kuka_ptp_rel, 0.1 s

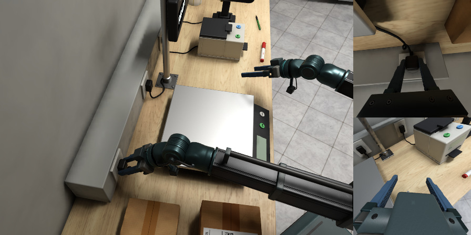R joints -18 73 115 0 -35 18, 796 71 109, 78 25 -58, 12 -96 -25, 80. L joints 35 146 137 -10 -45 13, 728 686 80, 51 50 -70, -70 71 1, 35. Torso joints 658. Camera 312 773 887, 48 -34 -81, -57 -82 1

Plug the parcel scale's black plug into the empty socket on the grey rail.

L: GRIP(52.0)
